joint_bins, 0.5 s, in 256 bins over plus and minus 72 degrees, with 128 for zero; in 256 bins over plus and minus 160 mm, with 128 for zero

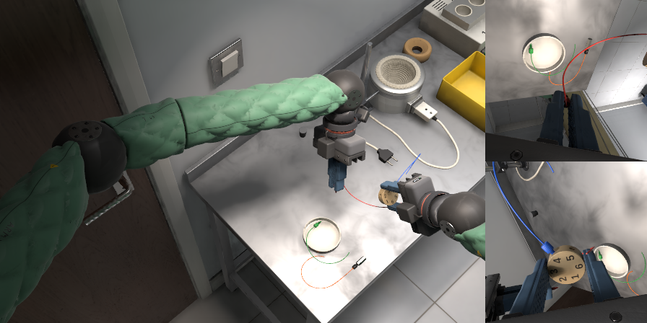R joints 38 73 -66 111 -114 25 -85, 710 -399 185, 56 45 -70, -59 -37 -71, 39. L joints 73 -7 -96 54 105 -90 8, 736 -286 183, -50 -2 -87, -67 -62 40, 7. Torso joints 927. Camera 158 -187 1190, 52 9 -85, 8 -100 -6

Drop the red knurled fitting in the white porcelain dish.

137 129 117 128 127 126 47 68 129 128 120 134 110 131 46 1 128
